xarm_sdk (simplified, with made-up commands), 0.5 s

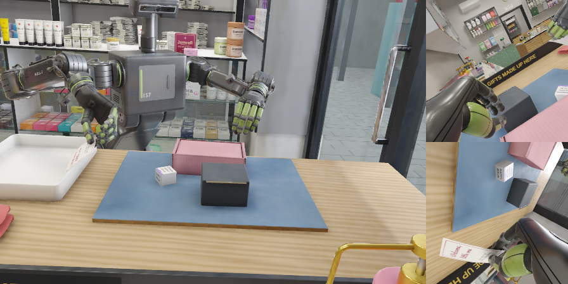R 600 -430 1036, 75 -47 -48, 26 86 -43, 0, tips 15 41 124, 21 51 125, 4 56 124, -12 49 121, -28 51 110. L 639 -21 1016, 21 -50 -84, -61 61 -51, 6, tips 15 -36 124, 21 -57 125, 4 -58 125, -13 -58 121, -27 -60 109. Base. Camera 1417 -691 1357, -75 56 -35, 58 81 6
right.set_servo_cartesian([599.7, -430.2, 1036.3, -137.9, 50.0, -162.3])
right.set_gripper_position(0)
right.move_thumb(15.3, 40.9, 123.8)
right.move_index(20.7, 50.6, 125.0)
right.move_middle(4.0, 55.6, 123.6)
right.move_ring(-12.3, 49.3, 121.4)
right.move_little(-27.7, 51.0, 109.5)
left.set_servo_cartesian([639.4, -21.0, 1016.5, -148.7, -10.4, -141.1])
left.set_gripper_position(53)
left.move_thumb(15.1, -36.3, 124.3)
left.move_index(20.9, -56.9, 125.5)
left.move_middle(4.4, -57.6, 125.3)
left.move_ring(-12.7, -58.1, 121.5)
left.move_little(-27.5, -59.9, 109.4)
base.move(0.0, 0.0, 0.0)

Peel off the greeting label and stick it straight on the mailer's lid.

right.set_servo_cartesian([591.5, -357.1, 1034.3, -135.9, 53.6, -139.1])
right.move_thumb(17.4, 49.7, 121.5)
right.move_index(20.3, 44.7, 122.8)
right.move_middle(4.3, 53.5, 122.8)
right.move_ring(-12.3, 49.2, 121.4)
right.move_little(-27.6, 51.0, 109.5)
left.set_servo_cartesian([650.9, -34.1, 1002.5, -149.7, -0.9, -152.3])
left.move_thumb(15.4, -36.8, 124.5)
left.move_middle(4.4, -57.3, 124.8)
left.move_ring(-12.7, -58.3, 121.5)
left.move_little(-27.5, -60.1, 109.4)
